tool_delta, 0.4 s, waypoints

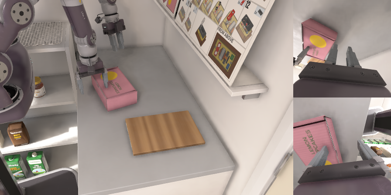R -200 608 812, 5 100 -4, -89 2 -45, 94. L -115 532 1037, 20 96 -20, 69 1 72, 30. Base. Camera 683, 2 63 78, 100 -4 0

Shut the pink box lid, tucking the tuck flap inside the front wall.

R524496458498499509501 L534470465498506485542 B500500500
